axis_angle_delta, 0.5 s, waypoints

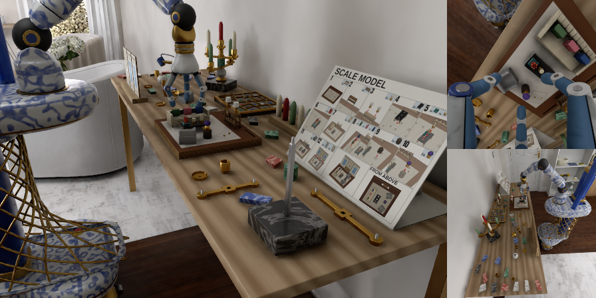R 477 -249 907, -1 0 -100, 99 17 -1, 76, tips 0 -46 147, 39 23 146, -40 23 147. Base. Camera 147 -1327 1231, 36 84 -40, 92 -39 0

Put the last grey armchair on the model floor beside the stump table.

position: 5.2 19.6 -2.4; rotation: 0.04 -0.07 1.00 5.6; gripper: 7.7; thumb: 0.0 0.0 0.0; index: 0.0 0.0 0.0; middle: 0.0 0.0 0.0
base: 0.0 0.0 0.0
